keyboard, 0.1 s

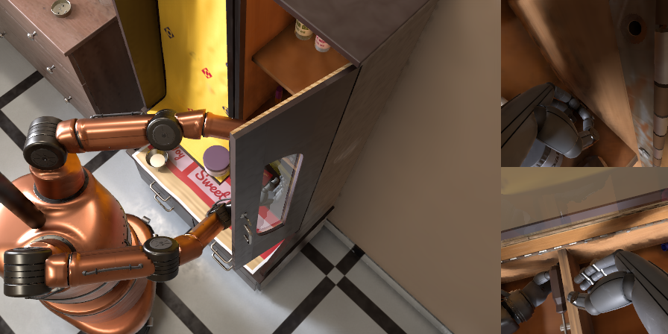R 127 1515 593, 42 -78 47, 88 47 0, 13, tips 12 27 104, 18 52 105, 3 52 105, -11 53 103. L 258 1479 627, 29 89 -35, -84 6 -54, 0, tips 15 -32 90, 16 -43 91, 6 -37 55, -8 -34 50. Camera 2425, 2 92 39, 100 -3 0

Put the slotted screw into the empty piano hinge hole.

L> r4
